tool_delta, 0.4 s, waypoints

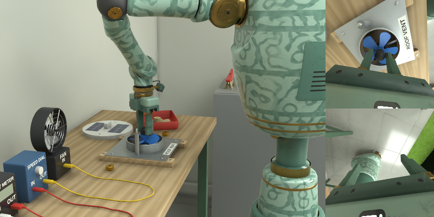R 601 554 1761, 0 100 0, 97 0 25, 110. L -67 461 1405, 0 100 0, 59 0 -81, 36. Base. Camera 545, 0 27 96, 100 1 0

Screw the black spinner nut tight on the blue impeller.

R500500500 L500500500500500562466 B500500500
